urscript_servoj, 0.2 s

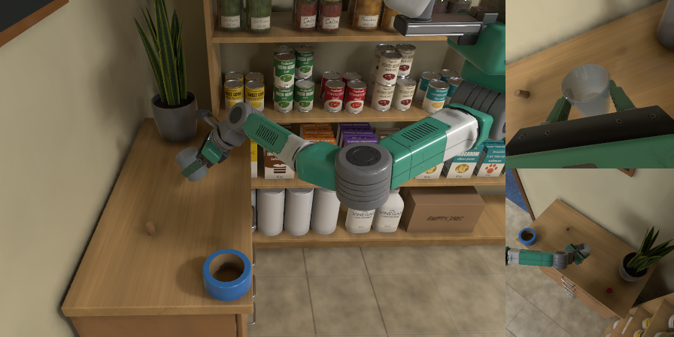R joints -36 83 95 93 -44 -57 120, 682 -124 75, 71 -13 -69, -18 -98 0, 64. Torso joints 312. Base. Camera 525 720 696, -2 -80 -60, -100 3 -1
servoj([-0.6206, 1.4516, 1.6505, 1.6156, -0.7686, -1.0002, 2.0945])
rq_move(107)
set_torso([0.312])
set_base([0.000, 0.000, 0.0000])

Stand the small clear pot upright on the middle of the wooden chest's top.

servoj([-0.6326, 1.3784, 1.6607, 1.6235, -0.4940, -0.9277, 1.9707])
rq_move(117)
